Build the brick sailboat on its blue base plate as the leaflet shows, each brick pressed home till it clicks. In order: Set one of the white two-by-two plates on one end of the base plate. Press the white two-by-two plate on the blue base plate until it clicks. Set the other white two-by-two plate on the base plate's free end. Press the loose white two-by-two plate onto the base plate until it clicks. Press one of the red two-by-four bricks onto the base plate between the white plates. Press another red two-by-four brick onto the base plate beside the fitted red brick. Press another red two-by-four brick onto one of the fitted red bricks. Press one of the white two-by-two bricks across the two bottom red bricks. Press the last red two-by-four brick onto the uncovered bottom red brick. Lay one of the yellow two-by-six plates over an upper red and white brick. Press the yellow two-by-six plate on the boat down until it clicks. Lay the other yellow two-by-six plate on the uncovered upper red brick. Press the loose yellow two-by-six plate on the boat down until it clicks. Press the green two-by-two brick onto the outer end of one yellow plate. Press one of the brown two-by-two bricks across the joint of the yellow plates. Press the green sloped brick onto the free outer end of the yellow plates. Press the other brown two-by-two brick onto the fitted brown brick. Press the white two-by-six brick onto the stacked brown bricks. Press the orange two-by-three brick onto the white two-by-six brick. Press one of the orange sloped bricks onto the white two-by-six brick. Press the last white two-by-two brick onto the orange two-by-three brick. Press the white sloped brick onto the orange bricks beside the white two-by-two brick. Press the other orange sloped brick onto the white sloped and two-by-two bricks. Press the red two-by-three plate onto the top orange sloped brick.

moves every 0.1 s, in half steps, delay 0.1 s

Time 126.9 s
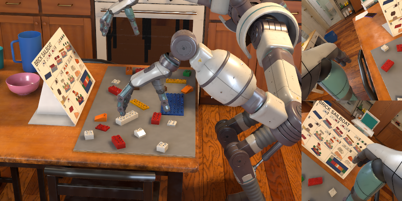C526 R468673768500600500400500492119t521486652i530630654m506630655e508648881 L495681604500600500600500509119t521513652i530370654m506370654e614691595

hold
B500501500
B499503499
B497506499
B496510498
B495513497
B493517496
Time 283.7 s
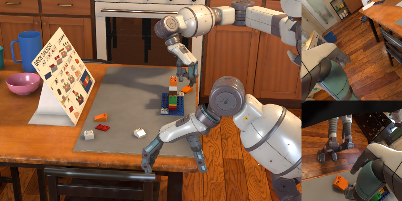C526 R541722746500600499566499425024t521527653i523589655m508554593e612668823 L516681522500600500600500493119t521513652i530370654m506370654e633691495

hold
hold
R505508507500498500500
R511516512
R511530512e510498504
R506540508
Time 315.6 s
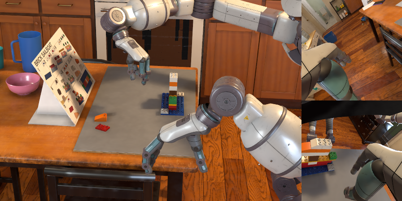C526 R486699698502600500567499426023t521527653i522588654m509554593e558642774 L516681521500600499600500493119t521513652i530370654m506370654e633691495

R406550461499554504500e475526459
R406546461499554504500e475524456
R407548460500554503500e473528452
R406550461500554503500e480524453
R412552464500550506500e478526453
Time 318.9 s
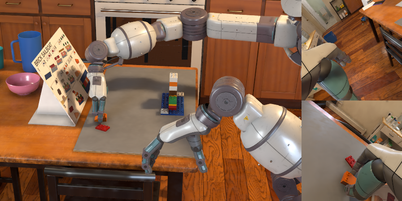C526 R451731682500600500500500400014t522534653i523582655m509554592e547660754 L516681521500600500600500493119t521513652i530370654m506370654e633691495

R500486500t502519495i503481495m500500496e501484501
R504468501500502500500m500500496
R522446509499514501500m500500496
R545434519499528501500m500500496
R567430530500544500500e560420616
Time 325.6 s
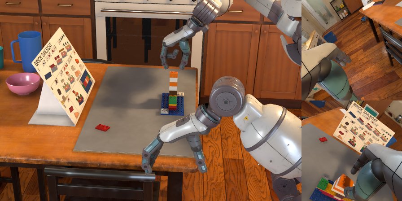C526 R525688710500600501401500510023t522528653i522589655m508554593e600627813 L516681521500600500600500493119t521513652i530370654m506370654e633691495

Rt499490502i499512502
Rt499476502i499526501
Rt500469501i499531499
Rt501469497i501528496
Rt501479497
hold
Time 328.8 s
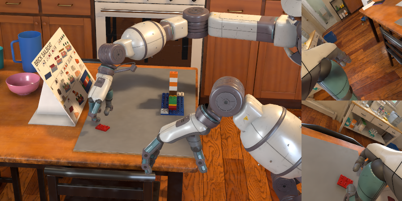C526 R454727665501600500452501412023t524528634i525588635m509554593e550661760 L516681521500600499600500493119t521513652i530370654m506370654e633691495

hold
hold
hold
R503508497
R507518495
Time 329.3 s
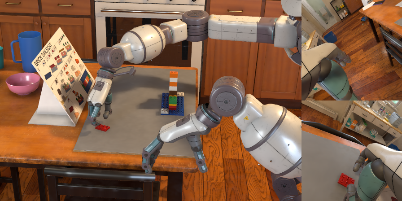C526 R453729665500600500453500412023t524528633i525588635m509554593e550663760 L516681521500600500600500493119t521513652i530370654m506370654e633691495

R510530495501500501500e500506503
R508536497e500508503
R504530498e500510500
R501520499
hold
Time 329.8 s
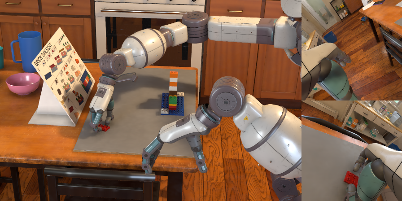C526 R455736664500600501453500412023t524528633i525588635m509554593e550666760 L516681521500600500600500493119t521513652i530370654m506370654e632692495

R500504500
hold
Ri499501501
Rt500501500i500500501
Rt500505500i500496501
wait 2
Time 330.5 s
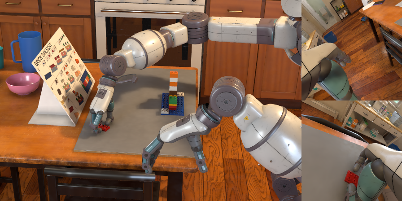C526 R455737664499600500453500412020t524530633i525587635m509554593e550666760 L517681521500600500600500493119t521513652i530370654m506370654e633691495

Rt500502500i500495500
Rt500502500
Ri500495500
Rt500499500i500496500
Rt500497500i500496500
Rt500501500i500499500m500500499
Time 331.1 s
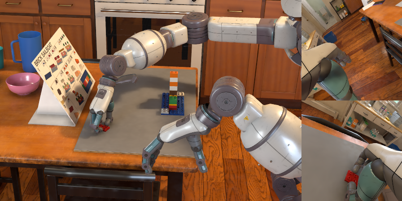C526 R455737664499600500453500412014t524533633i526581635m509554593e550666760 L517681521500600500600500493119t521513652i530370654m506370654e632691495

R500502503t500503499i500499499m500500497
R500490503i500499499m500499496
R501472501500502500500t500503499i500497499m500500496
R509442505500506500500m500500496
R522422512500510500500t501503499i501496499m500500496e513444533
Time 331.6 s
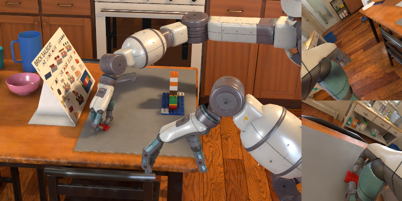C526 R455735664500600500453500412013t524534633i526581635m509554589e550665760 L516681522500600500600500493119t521513652i530370654m506370654e632691495

R545420527500520500500t501504499i501495499m500500496
R567432542500532500500i501494498m500500496
R582446549499538499500t500505498m500500497
R585448549499538499500t500507498i501493498m500500497e558428582
R585450549500538497500
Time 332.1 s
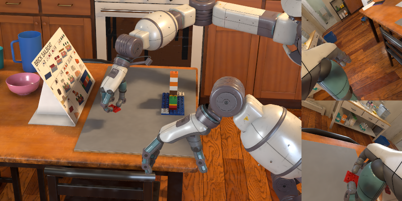C526 R468717672499600501435500424013t525534633i526580635m509554583e558649777 L516681521499600500600501493119t521513652i530370654m506370654e633692495

R583448548500540497500i501492497m500501497
R583448548500540497500
R583450548500540497500e558458555
R583450551500540497500e558460549
R585450549503540497500e556462545
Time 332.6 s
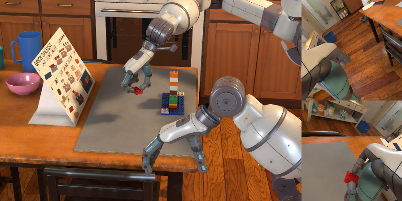C526 R489704684499600500413499451013t524534634i526580635m509555580e574635794 L516681521499600500600501493119t521513652i530370654m506370654e632692495

R583448548503540497500e555464541
R582448549501540499500m500501499e554470538
R582450549500540497500e553474534
R582454549501540496500e550472528
R576470547503536497500
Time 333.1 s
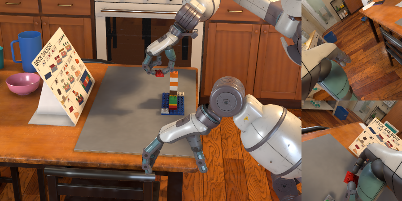C526 R511691697499600499401499485013t524534634i526580635m509556579e589627806 L516681521499600500600500493119t521513652i530370654m506370654e633692495

R566490540503532497500e529506521
R540516525503520497500e508532515
R513532509
R497530500
R497516497
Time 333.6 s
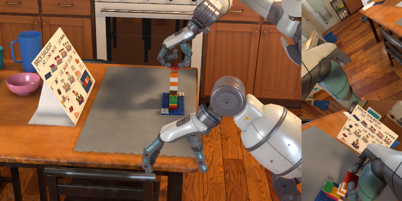C526 R524690706499600500400499507014t524534634i526580635m509556579e596630811 L517681522499600500600501493119t521513652i530370654m506370654e633692495

hold
R501500501
hold
hold
R499502504490504496500
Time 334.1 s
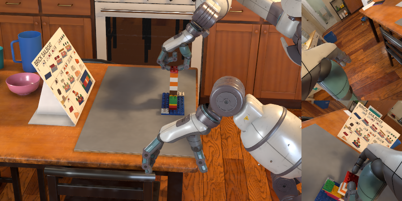C526 R524692705500600501400500507014t524534634i526580635m509556579e595631811 L517681521499600500600500493119t521513652i530370654m506370654e633691495

R502504507484506494500
R503506508487504496500
R502508504
R500508500499500499500
R499506499
